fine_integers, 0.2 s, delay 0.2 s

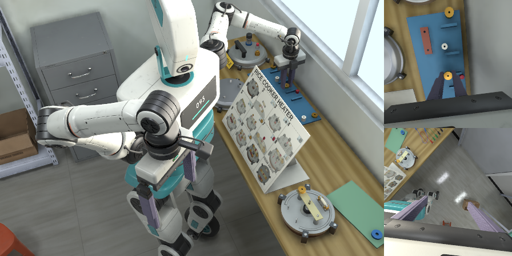R 326 -389 550, 0 0 -100, 0 -100 0, 128. L 196 632 52, 0 1 -100, 61 79 1, 25. Base. Camera 674 -769 1299, -41 56 -72, 84 54 -6
32567,-38947,55000,31404,15,-3,12800,19603,63173,5218,10114,29733,178,2459,0,0,0

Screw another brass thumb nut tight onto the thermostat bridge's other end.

32606,-38963,54981,31409,15,-7,12800,25888,56396,8370,10131,29752,24,2098,1,-3,0
